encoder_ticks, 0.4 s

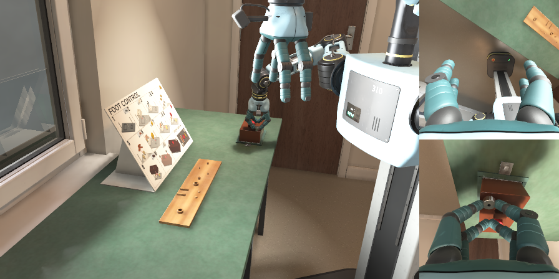R joints 76 129 -97 130 -112 78 -152, 184 -554 80, -12 -28 -95, 92 -38 0, 15, tips 18 -15 130, 19 16 130, -19 5 126, -19 -5 126. L joints 150 25 -127 70 -40 104 -57, 468 186 453, 0 0 -100, 0 -100 0, 112, tips 19 66 131, 19 -66 131, -19 -66 131, -19 66 131. Torso joints 575. Base. Camera 760 778 617, -25 -89 -39, -97 26 2
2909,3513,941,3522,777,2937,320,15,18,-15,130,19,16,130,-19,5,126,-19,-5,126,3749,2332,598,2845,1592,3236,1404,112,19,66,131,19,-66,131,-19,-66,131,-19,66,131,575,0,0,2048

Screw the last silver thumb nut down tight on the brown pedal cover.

2963,3437,931,3413,910,3078,806,0,18,5,121,19,-14,114,-19,-12,116,-19,12,116,3750,2333,598,2846,1592,3236,1404,112,19,66,131,19,-66,131,-19,-66,131,-19,66,131,575,0,0,2048
